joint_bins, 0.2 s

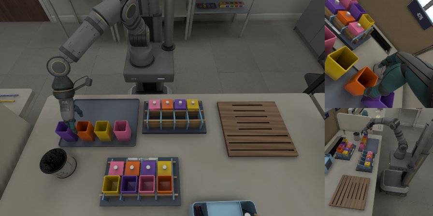R joints 1 28 -36 88 50 46 -59, 549 -197 128, 0 0 -100, 100 1 0, 40, tips 13 3 104, 13 76 105, 6 36 63. Torso joints 401. Base. Camera 856 127 694, -55 -1 -83, 0 100 -1

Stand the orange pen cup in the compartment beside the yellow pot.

132 131 134 134 135 120 119 127 128 128 128 128 128 128 128 128 128 128 128 128 128
